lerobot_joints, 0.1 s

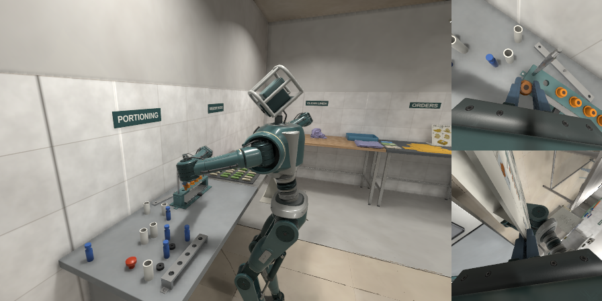R joints 58 120 -88 119 -51 92 -92, 108 -409 188, -40 61 -68, -87 -1 50, 2. L joints 77 32 -88 111 44 -97 -80, 501 134 163, 52 23 -82, 39 -92 -1, 23. Torso joints 428. Base. Camera -145 1074 638, 38 -89 -25, -92 -39 1
{"right_j1.pos": 57.9, "right_j2.pos": 120.5, "right_j3.pos": -87.5, "right_j4.pos": 118.6, "right_j5.pos": -51.0, "right_j6.pos": 91.5, "right_j7.pos": -91.8, "right_grip.pos": 2, "left_j1.pos": 76.9, "left_j2.pos": 32.2, "left_j3.pos": -88.1, "left_j4.pos": 111.3, "left_j5.pos": 43.6, "left_j6.pos": -96.6, "left_j7.pos": -79.9, "left_grip.pos": 21, "t1.pos": 428.0, "forward.pos": 0.0, "left.pos": 0.0, "turn_left.pos": 0.0}

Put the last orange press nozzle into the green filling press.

{"right_j1.pos": 57.9, "right_j2.pos": 120.5, "right_j3.pos": -87.4, "right_j4.pos": 118.6, "right_j5.pos": -51.0, "right_j6.pos": 91.6, "right_j7.pos": -91.7, "right_grip.pos": 0, "left_j1.pos": 77.3, "left_j2.pos": 26.9, "left_j3.pos": -88.9, "left_j4.pos": 103.4, "left_j5.pos": 43.0, "left_j6.pos": -89.5, "left_j7.pos": -88.2, "left_grip.pos": 17, "t1.pos": 428.1, "forward.pos": 0.0, "left.pos": 0.0, "turn_left.pos": 0.0}
